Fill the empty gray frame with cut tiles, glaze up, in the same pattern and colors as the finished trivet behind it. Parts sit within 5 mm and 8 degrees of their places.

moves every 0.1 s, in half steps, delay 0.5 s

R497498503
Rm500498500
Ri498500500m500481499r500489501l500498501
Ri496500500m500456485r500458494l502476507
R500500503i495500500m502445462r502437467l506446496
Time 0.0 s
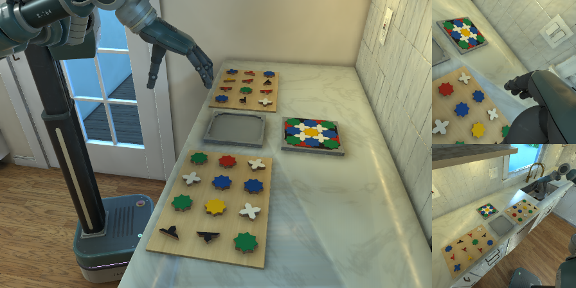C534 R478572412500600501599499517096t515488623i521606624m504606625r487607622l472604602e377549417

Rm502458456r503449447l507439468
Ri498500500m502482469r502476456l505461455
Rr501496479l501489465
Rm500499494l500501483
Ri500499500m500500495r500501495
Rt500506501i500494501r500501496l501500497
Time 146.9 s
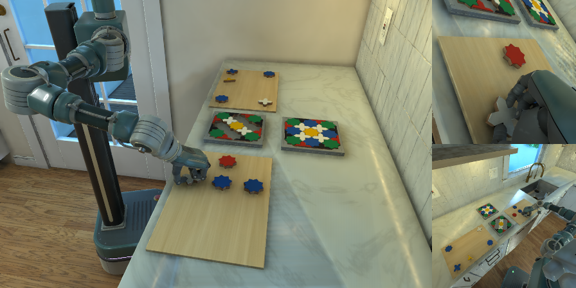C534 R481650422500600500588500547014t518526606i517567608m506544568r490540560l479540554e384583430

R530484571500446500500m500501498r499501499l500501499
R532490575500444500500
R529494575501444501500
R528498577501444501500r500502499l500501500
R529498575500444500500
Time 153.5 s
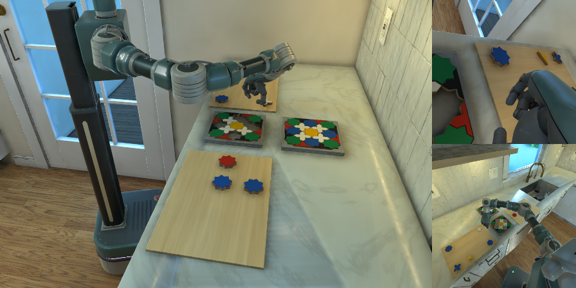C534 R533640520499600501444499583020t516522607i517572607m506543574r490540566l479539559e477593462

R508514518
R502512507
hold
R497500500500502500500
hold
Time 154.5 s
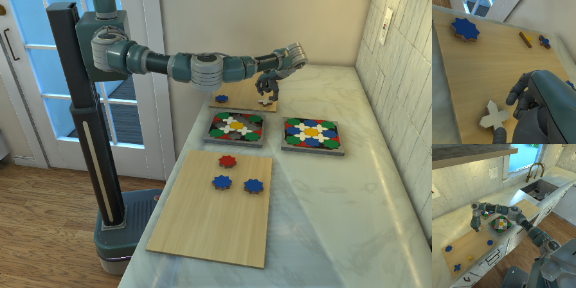C534 R545646537500600501445500584020t516522607i517572607m506543574r490540566l479539559e489595483

R497514503t501505500i501495500
R497508503
Ri501495501
Rt500498500i499500500
R496500502t500500499i500498499m500500499
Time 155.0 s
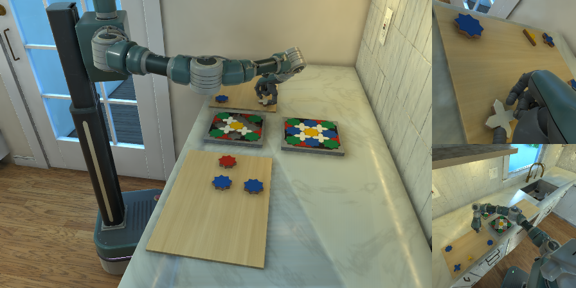C534 R545650536500600500445500584020t516522607i517572607m506543574r490540566l479539559e488597483

Rt500503498i500496497m500500497r500500497l500500498
Ri500497499
Rt500503500m500500497r500500497l500500497
Rm500500497r500500497
R497490500m500500497l500500498
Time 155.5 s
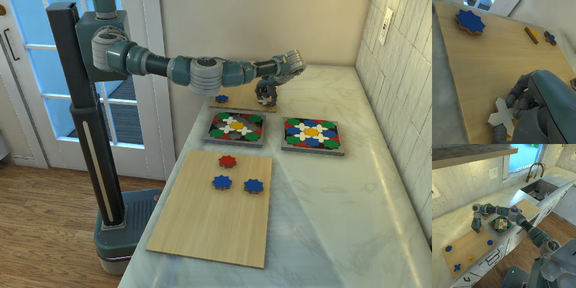C534 R545651537500600500445500584015t517525607i517567608m506543574r490540566l479539559e488598483

R496480499t500502499m500500497r500501498l500501498
R489462485
R480450468501498499500
R472452450e478476447
R463464439
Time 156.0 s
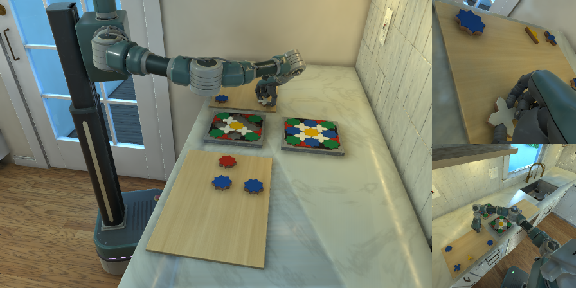C534 R545651537500600500445500584014t517526607i517567608m506543569r490540562l479540556e488598483

R458478427
R455490419
R454500414499498501500
R452508416
R457516426e456504447
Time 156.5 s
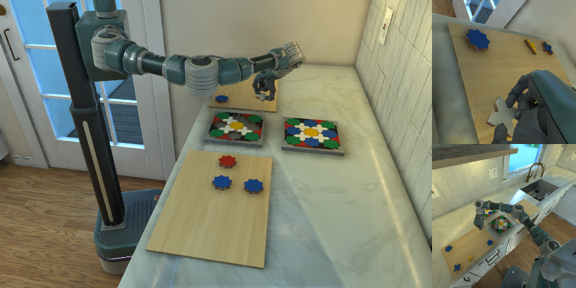C534 R541641529501600501445499583014t517526607i517567608m506543567r490541560l478541554e485594475

R465520438e461498456
R474522454e470506470
R480520468e479510481
R488518484e491508492
R496512496e499500499
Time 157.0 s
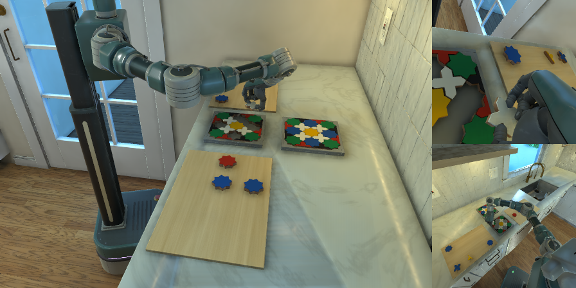C534 R529641507500600501444500583014t517526607i517567608m506543567r490541560l478541554e473594457

R499506501e503504503
Re503504503
hold
hold
R494500503500498500500
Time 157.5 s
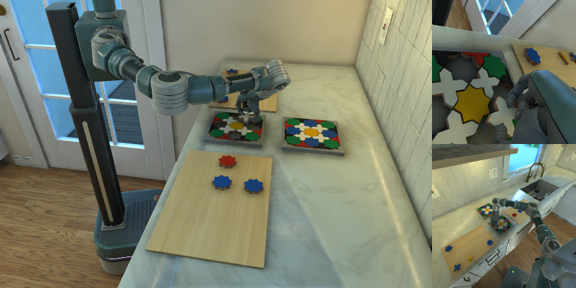C534 R524646497500600501444499583014t517526607i517567608m506543567r490541560l478541554e466595449

R493504502
R493508502
R494508500
R496510502
R499512501
R499510501
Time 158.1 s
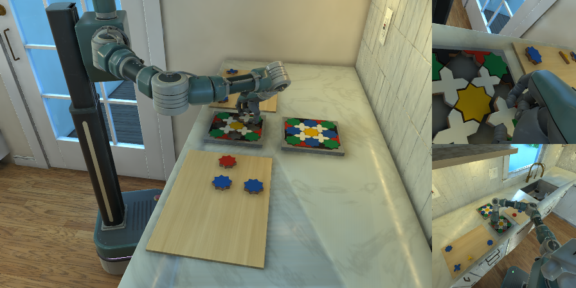C534 R524647497500600501443499582014t517526607i517567608m506543567r490541560l478541554e466595449

R497506503t500501499
R497504503t500501500i500499500
Rt500499500i500501500
Rt500498500i500502500
Rt500497500i500502500
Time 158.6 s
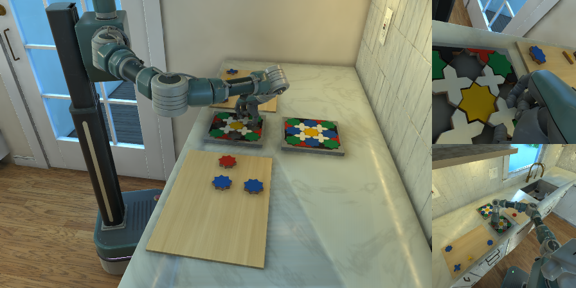C534 R523650497500600501443499582014t517526607i517567608m506543567r490541560l478541554e466596449

Ri500502500
Ri500502500m500500502r500500502l500500502
Rm500500505r500500504l501498503
Rm500500506r500499504l500499504
Rr500500502l500499503
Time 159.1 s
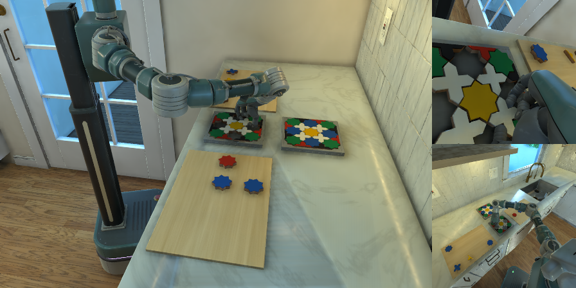C534 R523651497500600501443499582016t517525607i517568608m506543567r490541560l478541554e466596449

Rr500500502l500500502
R497496500m500500501
R497488500
R496476504t499498500i499503500m500500501
R489462517501504499500t499492501i499508500
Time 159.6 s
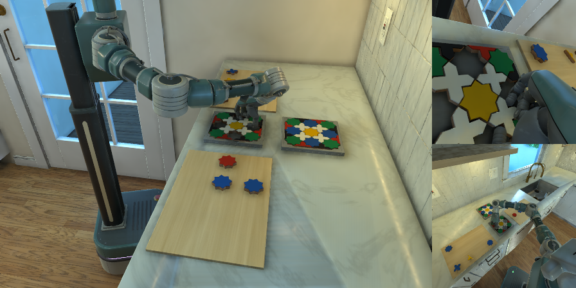C534 R523651497500600501443499582019t517523607i517571608m506543572r490540564l479539558e466596449

R483454533500512500500
R475458548500518500500
R472466561500522500500e488488489
R465478574500526500500e488488489
R461488581500530500500
R459496587500530500500
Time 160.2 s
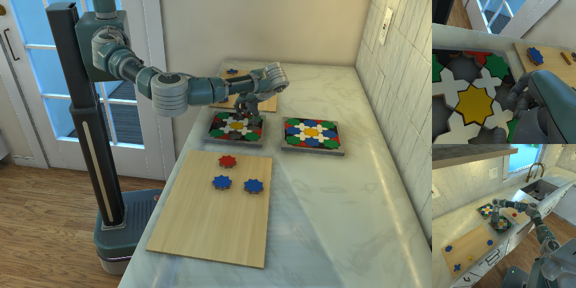C534 R523647499500600501444499583023t516520607i516574608m506543574r490540565l479539559e465595448

R459500587500532500500
R460502588500532500500
R461506584503532500500e507496507
R464510575503528500500
R470512562501522499500
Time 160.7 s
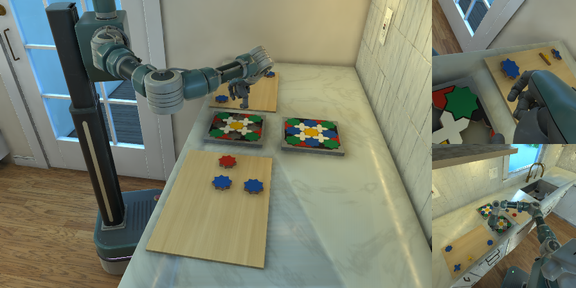C534 R516639515500600501463499593031t516515608i516579608m506543574r490540565l479539559e462592446

R478514548500518500500
R483514536500512500500
R490514520500506500500
R495512506
R497506500
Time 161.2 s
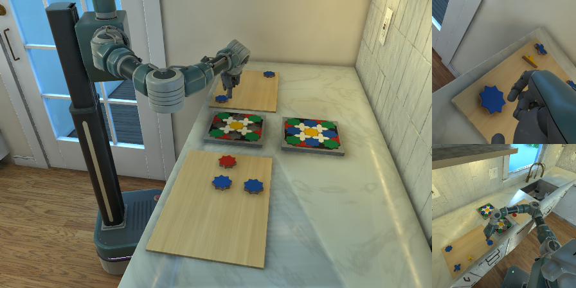C534 R506640537500600501489499599031t516515608i516579608m506543574r490540565l479539559e464592447

hold
hold
R499510501501502499500
R497522500
R497526500
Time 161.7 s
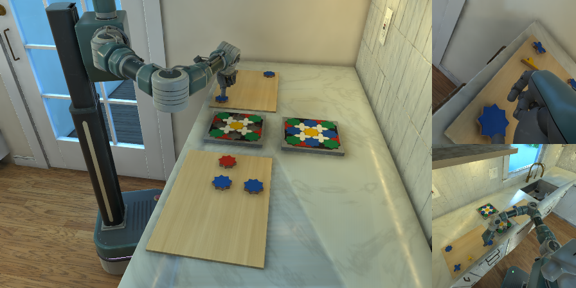C534 R503644545500600501499499600031t516515608i516579608m506543574r490540565l479539559e466593449

R497522500t500503499i500497500
R497514503t500505499i500495500
R499508501
Rt501505500i501495500
R499502501t500502499i500498499
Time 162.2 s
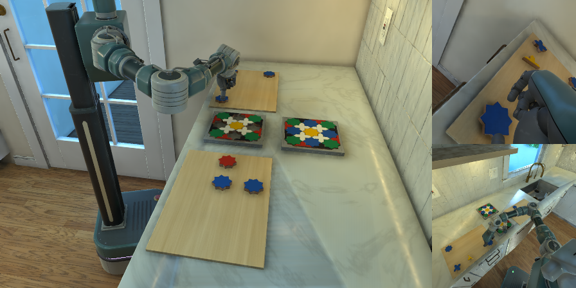C534 R503647544500600501500499600031t516515608i516579608m506543574r490540565l479539559e466594448

Rt501504499i501496498m500500497r500500498l500500498
Rt500506498i501494497r500500497l501500497
Ri501494498m500500497
Rt500507499m500500497r500500497l501501497
Rm500500497r500500497
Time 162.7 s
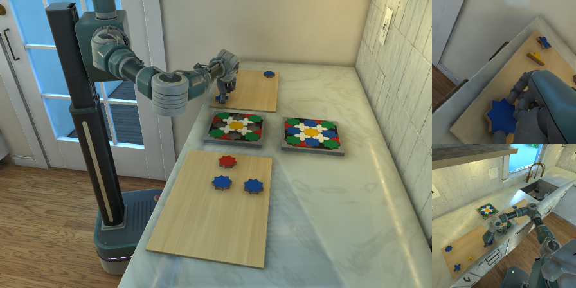C534 R503650544500600501500499600025t516519607i516575608m506543574r490540565l479539559e466596449

R497492503m500500497l500500498
R496480499m500500497r499500497l500500498
R496464480500498500500
R497452459500496500500i501493498m500500497r500501497l500501498e473478476
R496454439500492500500
R494466424499490499500
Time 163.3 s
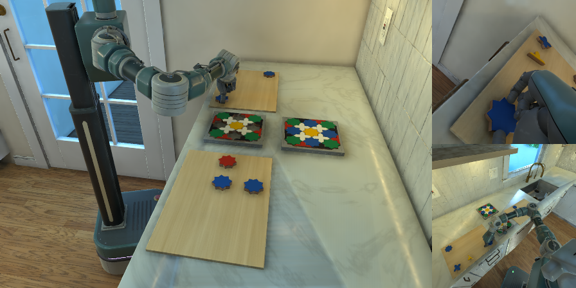C534 R503650544500600501500499600025t516519606i517575607m506543569r491540561l479540555e466596449

R494482408499490501500m500501498r499501499l500501499
R495492395499488501500
R496500388500486500500
R495504393500486500500m500501499r500502499
R494512405499488501500
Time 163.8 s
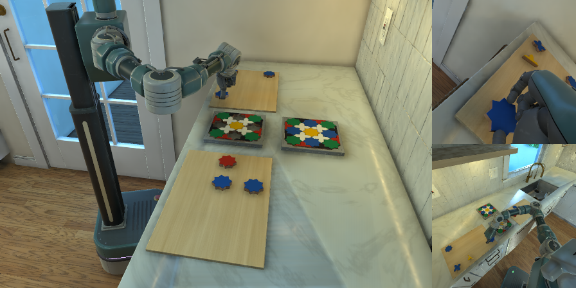C534 R503641536501600501497499600025t516519607i516575607m507543565r490541557l479541552e460592444

R496516421499490501500
R497520441
R498520458499496499500
R498518479
R498512493
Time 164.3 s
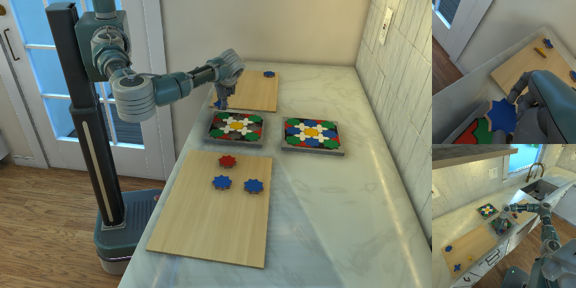C534 R502640509501600502486498599026t516519607i517575607m506545563r490542556l478542551e444592434

R497506503499500501500
hold
hold
hold
R499504501
